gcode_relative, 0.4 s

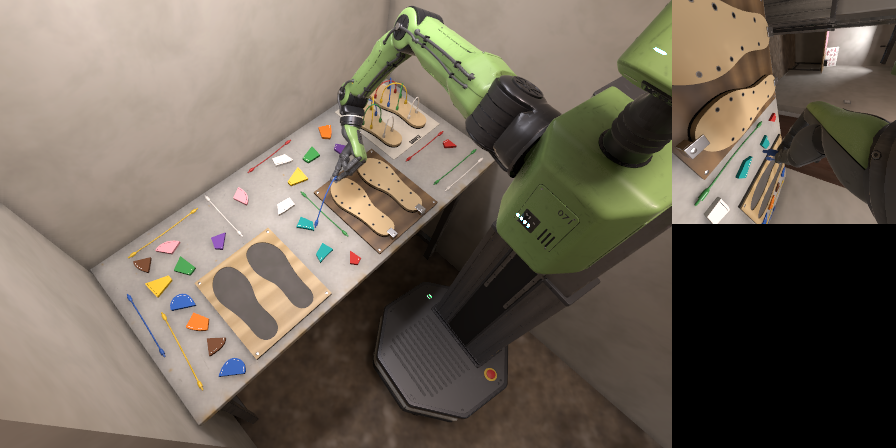R 182 -497 129, 79 10 -60, -19 98 -9, 0, tips 15 41 125, 16 55 127, 7 44 68, -10 42 60. Base. Camera 582 95 1105, -27 -41 -87, -84 54 1

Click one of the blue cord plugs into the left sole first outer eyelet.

G91 G1 X-0.1 Y-3.3 Z-2.0 A1.2 B-0.9 C-3.0 S0.0
